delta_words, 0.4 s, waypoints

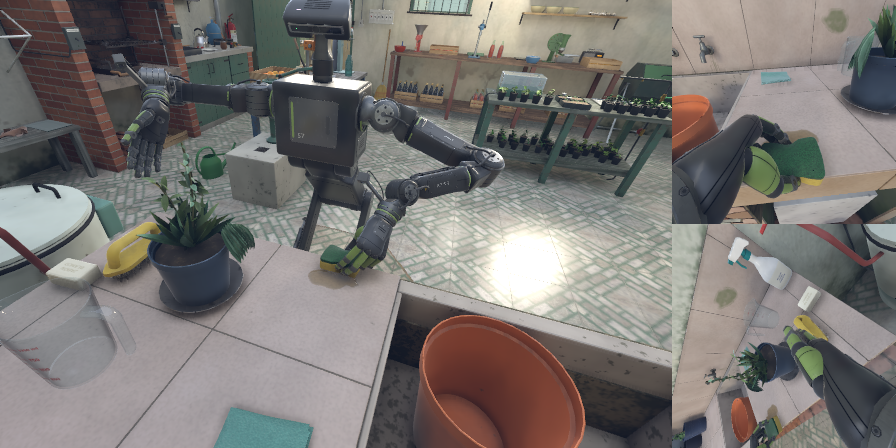R -382 265 700, 77 14 -62, -55 65 -53, 30, tips 55 104 75, 27 144 97, 4 153 102, -18 145 97, -40 123 85. L 39 505 566, -58 82 -2, 12 11 99, 40, tips 15 -14 125, 25 -68 126, 6 -70 127, -10 -40 64, -21 -39 58. Camera 526, 2 57 82, 100 -4 0

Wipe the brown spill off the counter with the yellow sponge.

R right 1 close 1t500501499i500500500m500499500r500500500l500500501 L right 27 down 1 near 36 tipaway 0 close 16t500491500i500504499m500504499r500500500l500500500
